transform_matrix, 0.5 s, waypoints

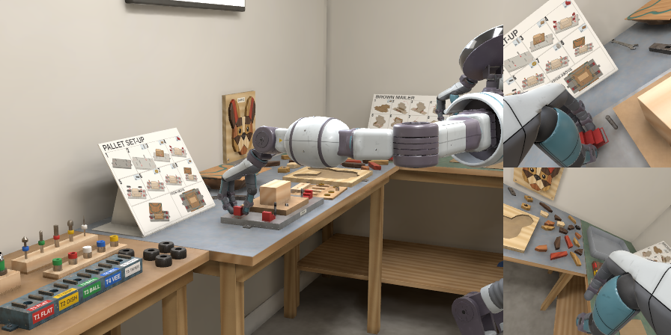R 569 -332 224, -1 0 -100, 100 -1 -1, 14, tips 22 34 153, 23 82 155, 8 55 93. L 517 829 48, 0 1 -100, -92 -40 -1, 21, tips 21 -36 153, 34 -77 155, 9 -78 154. Base. Camera -1091 2110 555, 76 -63 -18, -64 -77 -1
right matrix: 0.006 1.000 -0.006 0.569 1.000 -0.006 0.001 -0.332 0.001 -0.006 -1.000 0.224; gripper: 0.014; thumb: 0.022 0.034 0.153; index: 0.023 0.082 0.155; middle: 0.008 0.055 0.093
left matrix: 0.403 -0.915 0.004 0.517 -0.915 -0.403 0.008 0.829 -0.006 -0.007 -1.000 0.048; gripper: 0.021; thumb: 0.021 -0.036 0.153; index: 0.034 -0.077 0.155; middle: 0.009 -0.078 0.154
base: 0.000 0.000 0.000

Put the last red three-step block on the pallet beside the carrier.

right index: 0.023 0.082 0.154; middle: 0.008 0.055 0.092
left matrix: 0.439 -0.899 -0.002 0.521 -0.899 -0.439 0.000 0.829 -0.001 0.002 -1.000 0.044; gripper: 0.007; thumb: 0.022 -0.050 0.150; index: 0.033 -0.069 0.153; middle: 0.009 -0.071 0.152
